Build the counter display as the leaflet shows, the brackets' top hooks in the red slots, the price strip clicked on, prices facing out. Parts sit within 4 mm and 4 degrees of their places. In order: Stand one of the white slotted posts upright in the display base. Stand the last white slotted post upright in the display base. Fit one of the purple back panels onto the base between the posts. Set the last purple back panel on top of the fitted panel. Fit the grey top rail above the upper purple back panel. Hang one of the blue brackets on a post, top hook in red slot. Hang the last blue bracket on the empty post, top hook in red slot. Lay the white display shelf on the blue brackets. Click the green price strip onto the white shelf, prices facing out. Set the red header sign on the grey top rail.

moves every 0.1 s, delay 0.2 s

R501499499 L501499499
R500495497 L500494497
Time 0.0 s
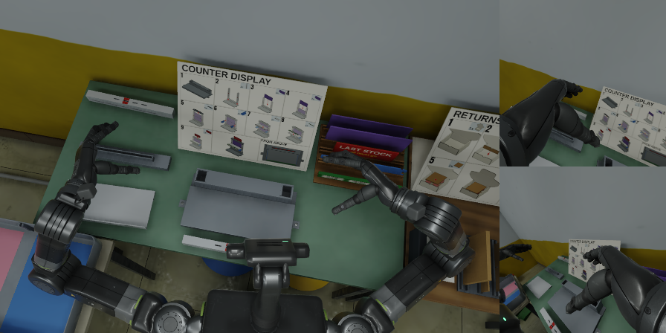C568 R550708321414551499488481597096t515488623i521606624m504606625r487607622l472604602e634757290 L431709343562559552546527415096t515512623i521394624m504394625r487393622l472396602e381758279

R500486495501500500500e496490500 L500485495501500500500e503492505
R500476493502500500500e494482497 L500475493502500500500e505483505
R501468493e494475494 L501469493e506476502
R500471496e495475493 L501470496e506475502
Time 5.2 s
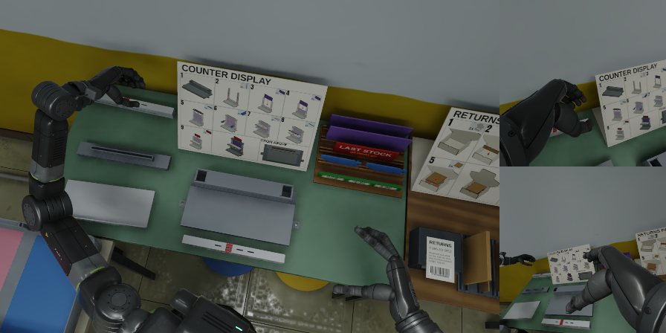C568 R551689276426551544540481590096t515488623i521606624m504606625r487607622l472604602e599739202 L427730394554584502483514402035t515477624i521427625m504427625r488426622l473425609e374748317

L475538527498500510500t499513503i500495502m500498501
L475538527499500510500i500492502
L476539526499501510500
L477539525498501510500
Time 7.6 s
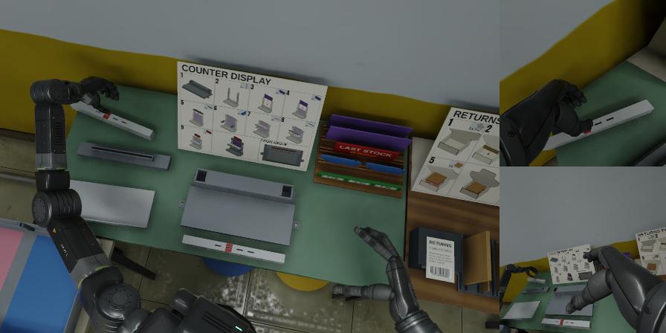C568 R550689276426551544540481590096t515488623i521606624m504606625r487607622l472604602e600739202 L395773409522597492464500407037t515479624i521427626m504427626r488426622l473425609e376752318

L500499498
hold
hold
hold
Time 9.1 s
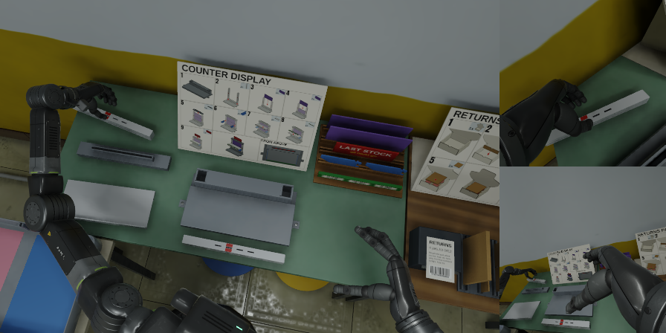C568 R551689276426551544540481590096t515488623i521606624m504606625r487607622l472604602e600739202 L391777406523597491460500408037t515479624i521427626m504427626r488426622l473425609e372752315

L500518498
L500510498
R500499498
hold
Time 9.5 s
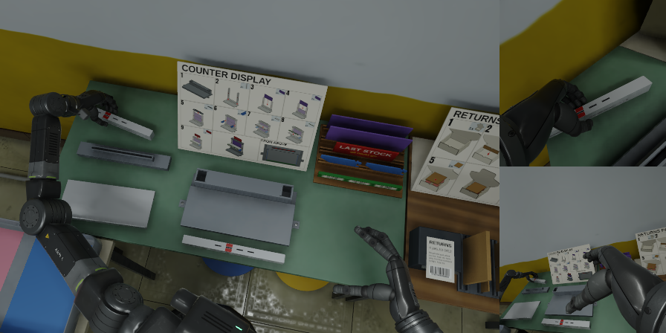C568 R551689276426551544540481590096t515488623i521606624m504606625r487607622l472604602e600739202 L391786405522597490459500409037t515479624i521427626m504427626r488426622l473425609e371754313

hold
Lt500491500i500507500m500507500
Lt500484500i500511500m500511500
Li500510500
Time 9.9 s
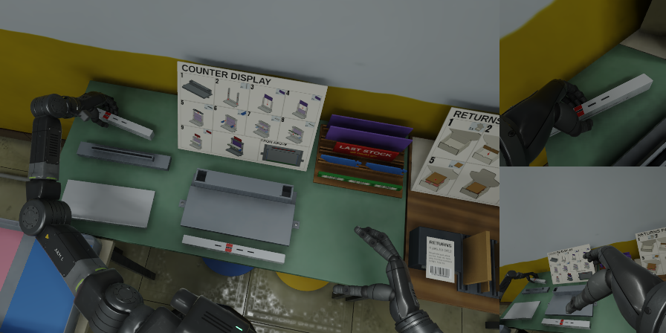C568 R551689276426551544540481590096t515488623i521606624m504606625r487607622l472604602e600739202 L391786405522597490459500409033t515477624i521429626m504429626r488426622l473425609e371754313

Li500509499m500507499
Lt501488498i500513498m500509498
Lt501482496i499514497m500511496
Lt502476493m500512495
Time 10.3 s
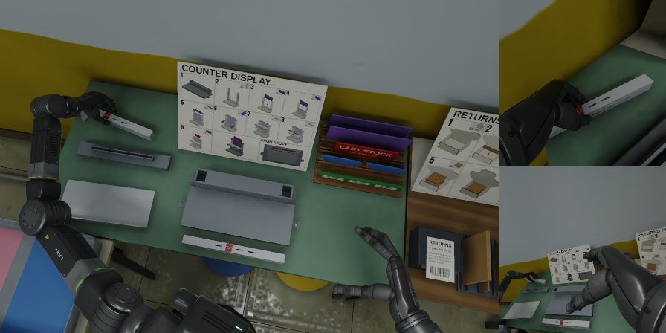C568 R551689276426551544540481590096t515488623i521606624m504606625r487607622l472604602e600739202 L391786406522597490459500409020t515470626i521435626m504435626r488426622l473425609e371754313

Lt502473491m501513493
Lt502472491
Lt502470490
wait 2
L500492499
L500484499
L501476499
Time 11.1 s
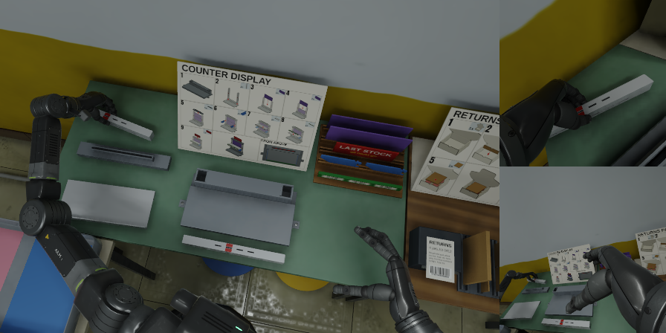C568 R551689276426551544540481590096t515488623i521606624m504606625r487607622l472604602e600739202 L390786405522597490459499409018t514469626i521436627m504436626r488426622l473425609e371754313

L500473498
L500469498
L500468499
L501471499
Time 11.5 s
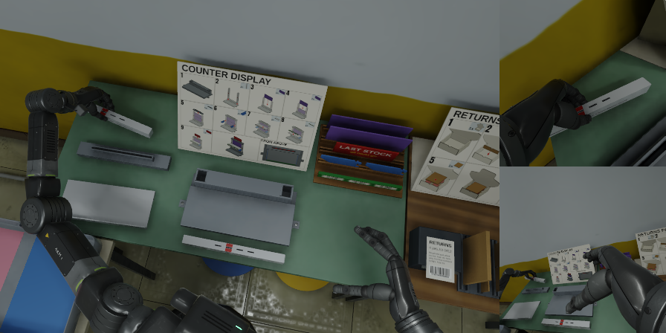C568 R551689276426551544540481590096t515488623i521606624m504606625r487607622l472604602e600739202 L390776405522597490459500409018t514469626i521436627m504436626r488426622l473425609e372751315

L501477499
L500486498
hold
hold
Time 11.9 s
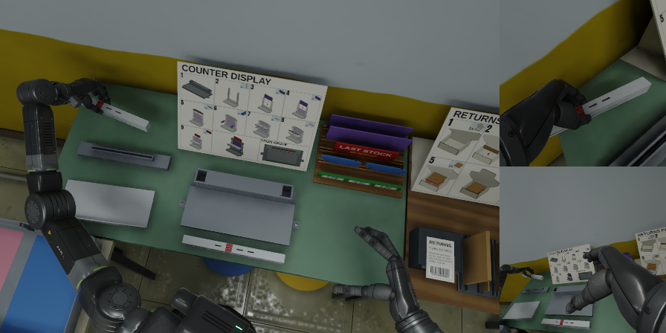C568 R551689276426551544540481590096t515488623i521606624m504606625r487607622l472604602e600739202 L391768406522597490459500409018t514469626i521436627m504436626r488426622l473425609e375749318

hold
L501490498
L500482498
L500475498
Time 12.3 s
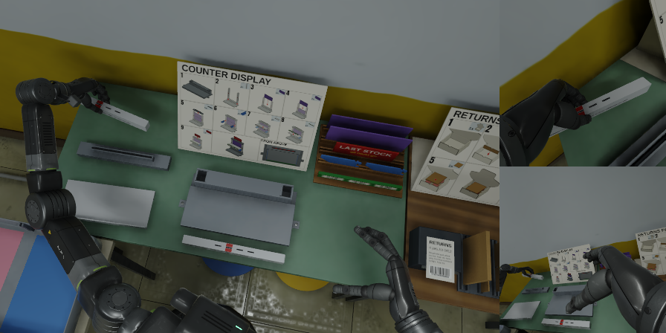C568 R550689276426552544540481590096t515488623i521606624m504606625r487607622l472604602e600739202 L391766406522597490459500409018t514469626i521436627m504436626r488426622l473425609e375749318

L500473498
L501476499
L501481499
L500489498
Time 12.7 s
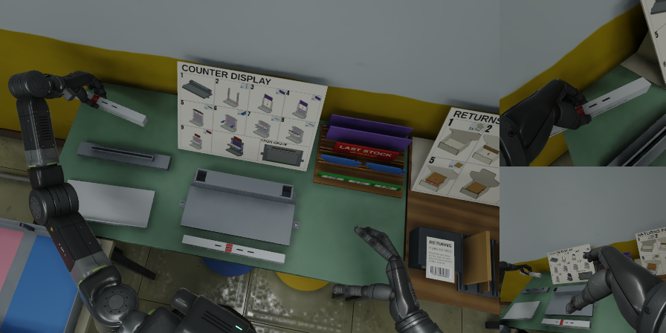C568 R551689276426551544540481590096t515488623i521606624m504606625r487607622l472604602e600739202 L390758406523597490459500409018t514469626i521436627m504436626r488426622l473425609e378746320

L500494498
hold
hold
B499500501
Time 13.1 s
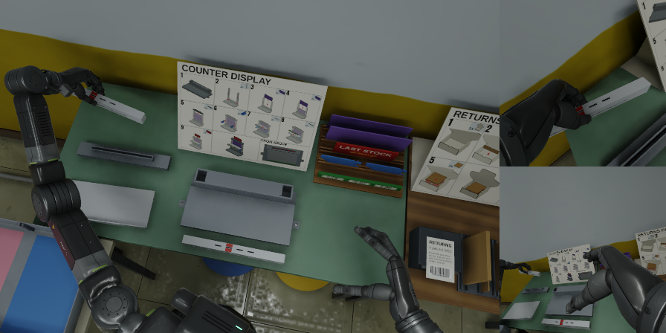C568 R551689276426551544540481590096t515488623i521606624m504606625r487607622l472604602e600739202 L390755406522597490459500409018t514469626i521436627m504436626r488426622l473425609e380744322

B492498507
B478493519
B463488531
B452484541
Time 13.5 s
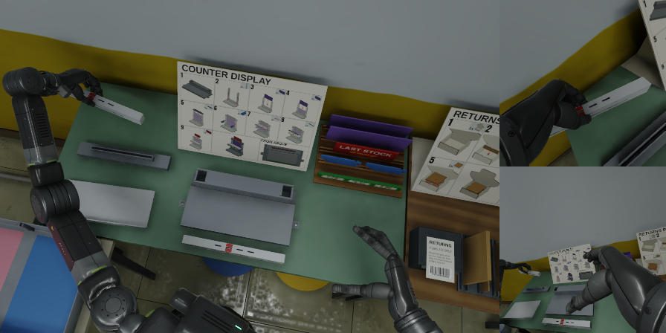C568 R549690277426552543539482590096t515488623i521606624m504606625r487607622l472604602e599739202 L388756404522597490460499408018t514469626i521435627m504436626r488426622l473425609e379744321

L499495494 B446483546
B447483545
B453485540
B465488531
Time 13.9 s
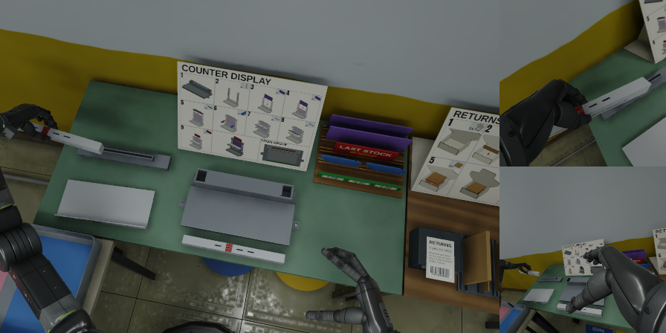C568 R531689263421552533526481595096t515488623i521606624m504606625r487607622l472604602e591739197 L354754367524597494473500404018t514469626i521435627m504436626r488426622l473425609e356744284

B479493518
hold
hold
hold
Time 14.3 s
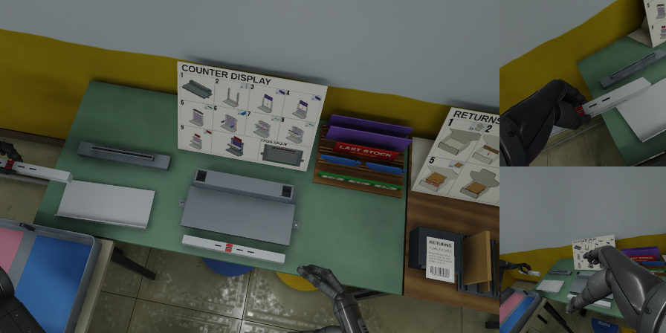C568 R525689257419551528521481596096t515488623i521606624m504606625r487607622l472604602e588739195 L341754350524597495479500402018t514469626i521435627m504436626r488426622l473425609e349744267

hold
hold
hold
hold
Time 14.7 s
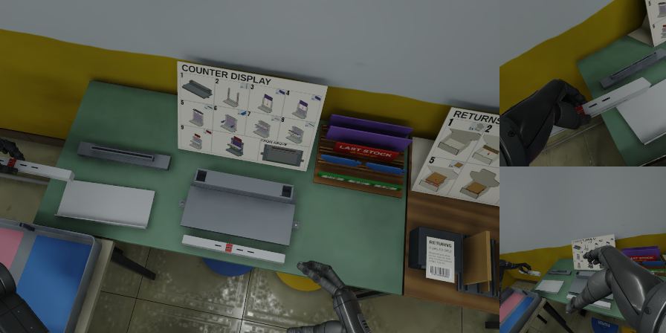C568 R525689258419551528521481596096t515488623i521606624m504606625r487607622l472604602e588739195 L342755351524597495479500402018t514469626i521435627m504436626r488426622l473425609e349744268

hold
hold
hold
hold
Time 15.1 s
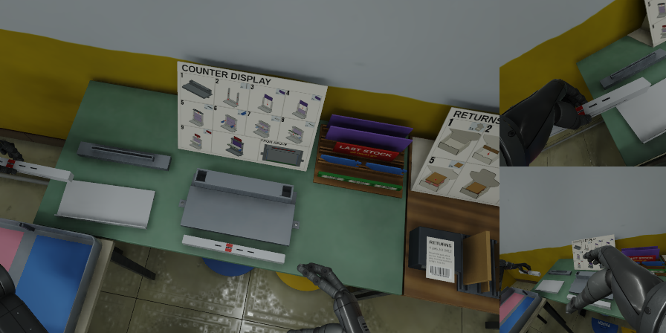C568 R525689258419551528521481596096t515488623i521606624m504606625r487607622l472604602e588739195 L342755351524597495479500402018t514469626i521435627m504436626r488426622l473425609e349744268

Le498497498
Le495493495
Le495492495
Le495492494
Le496493494
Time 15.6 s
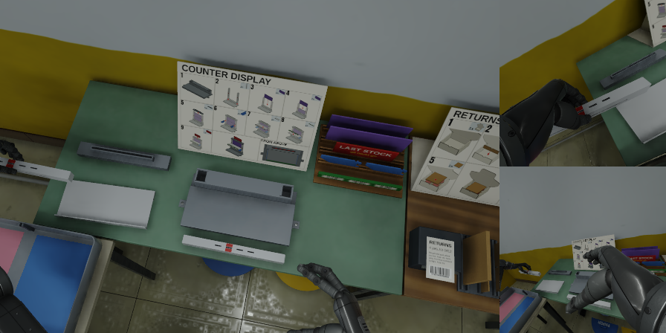C568 R525689258419551528521481596096t515488623i521606624m504606625r487607622l472604602e588739195 L342755351524597495479500402018t514469626i521435627m504436626r488426622l473425609e347742266

Le496492495
hold
Le497492497
hold
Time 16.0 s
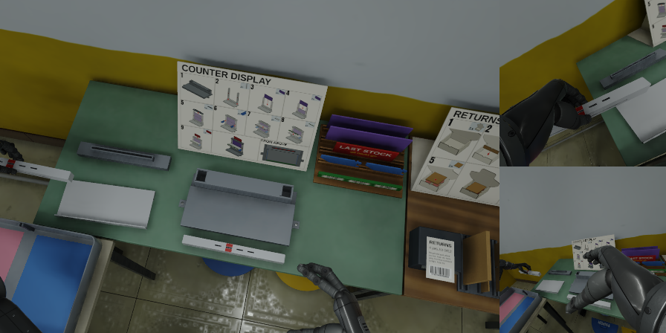C568 R525689258419551528521481596096t515488623i521606624m504606625r487607622l472604602e588739195 L342755351524597495479500402018t514469626i521435627m504436626r488426622l473425609e345739263

Le497492497
hold
Le497493497
hold
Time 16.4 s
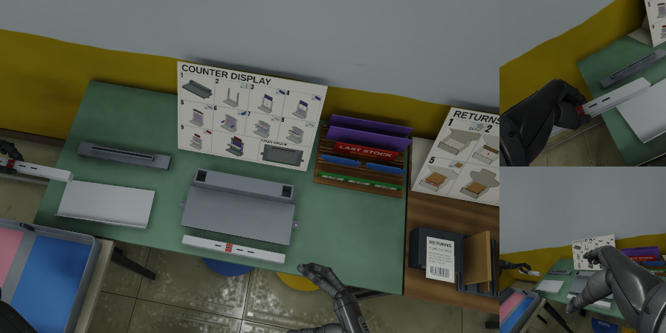C568 R525689258419551528521481596096t515488623i521606624m504606625r487607622l472604602e588739195 L342755351524597495479500402018t514469626i521435627m504436626r488426622l473425609e344736262

Re500500500 Le499492497
hold
Re500500500 Le499492498
hold
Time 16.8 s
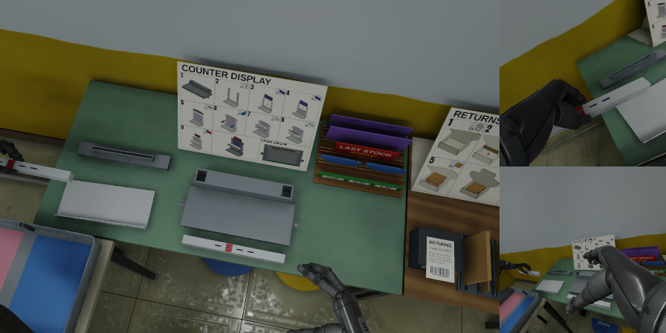C568 R525689258419551528521481596096t515488623i521606624m504606625r487607622l472604602e588739195 L342755351524597495479500402018t514469626i521435627m504436626r488426622l473425609e344734261

Le501491499
hold
Le501492499
Le501492499
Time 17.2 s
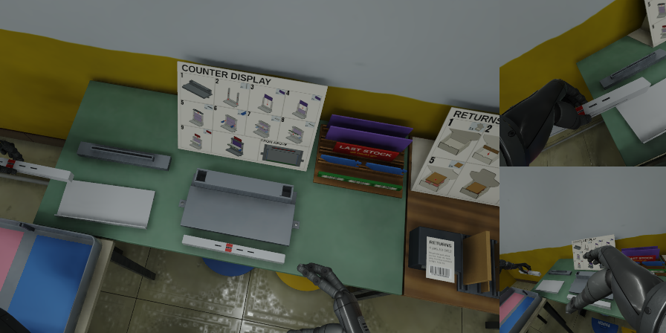C568 R525689258419551528521481596096t515488623i521606624m504606625r487607622l472604602e589739195 L342755351524597495479500402018t514469626i521435627m504436626r488426622l473425609e343732260

Le501490497
hold
Le501494499
hold
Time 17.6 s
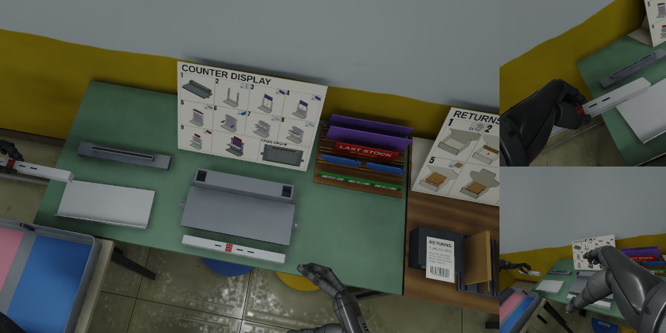C568 R525689258419551528521481596096t515488623i521606624m504606625r487607622l472604602e589739195 L342755351524597495479500402018t514469626i521435627m504436626r488426622l473425609e343728258

hold
hold
hold
L507493499502502502500
